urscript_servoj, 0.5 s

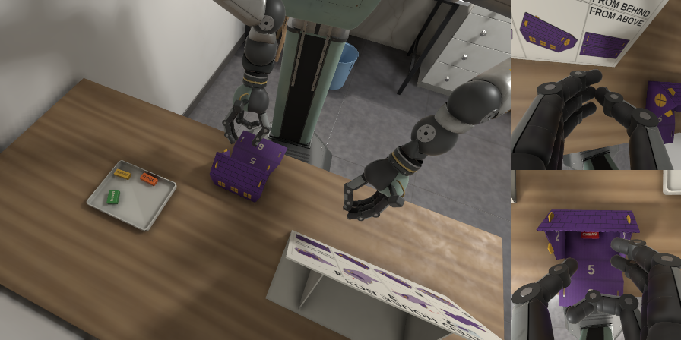R joints 110 24 -118 129 -69 -24 -74, 487 -103 947, 45 -1 -89, -5 -100 -2, 39, tips 0 -31 145, 23 26 147, 0 26 148, -23 -21 98. L joints 104 53 -114 107 -45 -2 -132, 611 201 958, 38 -34 -86, -15 -94 30, 0, tips 0 8 145, 23 -2 146, 0 -7 148, -23 -5 146. Torso joints 741. Camera 942 29 1577, -50 -10 -86, -28 96 5
servoj([1.9274, 0.4104, -2.0601, 2.2466, -1.2108, -0.4127, -1.2978]) # right
rq_move(176) # right
set_thumb([0.000, -0.031, 0.145]) # right
set_index([0.023, 0.026, 0.147]) # right
set_middle([0.000, 0.026, 0.148]) # right
set_ring([-0.023, -0.021, 0.098]) # right
servoj([1.8115, 0.9318, -1.9941, 1.8631, -0.7885, -0.0337, -2.3072]) # left
rq_move(255) # left
set_thumb([0.000, 0.008, 0.145]) # left
set_index([0.023, -0.002, 0.146]) # left
set_middle([0.000, -0.007, 0.148]) # left
set_ring([-0.023, -0.005, 0.146]) # left
set_torso([0.741])

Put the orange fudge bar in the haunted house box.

servoj([1.9554, 0.7277, -2.1352, 2.1200, -1.0906, -0.3530, -1.7143]) # right
servoj([1.8101, 0.9314, -1.9948, 1.8621, -0.7873, -0.0345, -2.3079]) # left
rq_move(254) # left
set_thumb([0.000, 0.004, 0.144]) # left
set_middle([0.000, -0.004, 0.147]) # left
